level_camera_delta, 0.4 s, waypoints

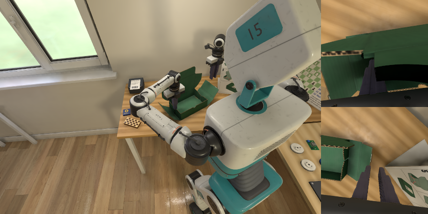R 303 726 919, -1 100 0, 86 1 51, 20. L 23 820 738, 0 100 0, 87 0 50, 0. Base. Camera 1648, -7 74 67, 100 9 0

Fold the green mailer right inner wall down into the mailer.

R522502514500500499500 L499508501501500500500 B500500500
